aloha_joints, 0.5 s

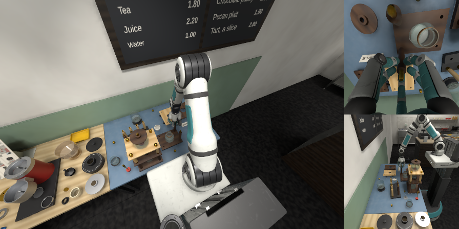R joints 13 36 120 0 25 -42, 492 -97 160, 0 0 -100, 87 49 0, 27, tips 0 -22 146, 20 -7 145, 12 17 146, -13 18 145, -21 -7 145. Torso joints 852. Base. Head -25 52. Camera 11 154 972, 56 -26 -79, -42 -91 0
[0.222, 0.624, 2.086, 0.002, 0.432, -0.737, 0.17, 0.000, -0.022, 0.146, 0.020, -0.007, 0.145, 0.012, 0.017, 0.146, -0.013, 0.018, 0.145, -0.021, -0.007, 0.145, 0.852, 0.000, 0.000, 0.000, -0.436, 0.907]

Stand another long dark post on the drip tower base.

[0.223, 0.609, 2.089, 0.002, 0.445, -0.738, 0.24, 0.000, -0.027, 0.146, 0.025, -0.008, 0.146, 0.015, 0.021, 0.146, -0.016, 0.021, 0.147, -0.025, -0.008, 0.147, 0.852, 0.000, 0.000, 0.000, -0.436, 0.907]
